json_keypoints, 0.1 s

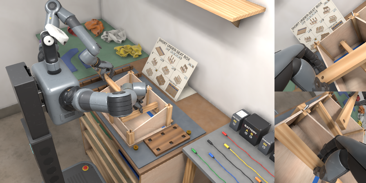R 437 -196 130, 29 -22 -93, 1 97 -23, 13, tips 17 32 123, 25 61 124, 6 62 124, -14 43 56. L 396 104 199, 9 1 -100, -99 -7 -9, 28, tips 15 -14 124, 24 -58 126, 6 -59 126, -12 -33 68. Base. Camera -204 -1165 1196, 42 66 -62, 84 -54 1
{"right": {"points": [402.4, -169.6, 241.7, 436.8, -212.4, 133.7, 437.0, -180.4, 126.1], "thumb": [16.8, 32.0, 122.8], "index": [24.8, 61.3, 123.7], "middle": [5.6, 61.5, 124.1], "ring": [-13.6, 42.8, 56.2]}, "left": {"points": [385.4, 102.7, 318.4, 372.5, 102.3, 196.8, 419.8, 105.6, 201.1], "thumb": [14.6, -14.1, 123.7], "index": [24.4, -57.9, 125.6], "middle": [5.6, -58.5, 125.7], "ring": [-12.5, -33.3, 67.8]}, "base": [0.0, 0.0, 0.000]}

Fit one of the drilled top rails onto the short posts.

{"right": {"points": [402.4, -169.7, 235.5, 437.0, -206.2, 126.1, 437.1, -186.7, 121.4], "thumb": [19.7, 61.0, 110.3], "index": [23.8, 49.1, 119.5], "middle": [5.6, 44.2, 114.9], "ring": [-13.3, 42.0, 56.5]}, "left": {"points": [385.4, 102.7, 318.4, 379.9, 102.9, 197.4, 412.2, 105.1, 200.3], "thumb": [15.4, -24.8, 122.6], "index": [24.4, -54.0, 124.4], "middle": [5.6, -52.5, 123.3], "ring": [-12.8, -33.3, 67.9]}}
